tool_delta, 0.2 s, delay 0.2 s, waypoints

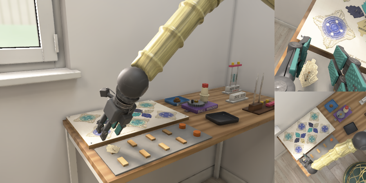R -97 317 653, -37 82 44, 76 0 65, 47. Base. Camera 390, 0 27 96, 100 0 0

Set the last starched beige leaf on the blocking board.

R488496498494499509500 B499500500
